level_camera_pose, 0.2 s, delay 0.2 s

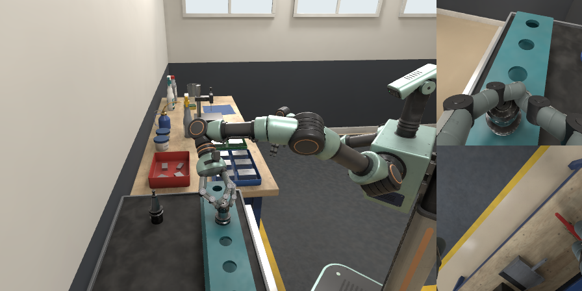R 375 752 1465, 0 100 0, -64 0 -77, 126, tips 0 -75 146, 12 74 147, -12 74 147. L 9 478 603, 27 60 -75, -94 0 -33, 7, tips 0 14 144, 12 7 139, -12 -28 147. Camera 1594, 0 44 90, 100 0 0
R594688616500600500436500423126t500500500i500500500m500500500 L502619401527560425406500467007t500500500i500500500m500500500

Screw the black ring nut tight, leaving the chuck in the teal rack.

L502621401527560425406500467000t500476486i500506496m500530490
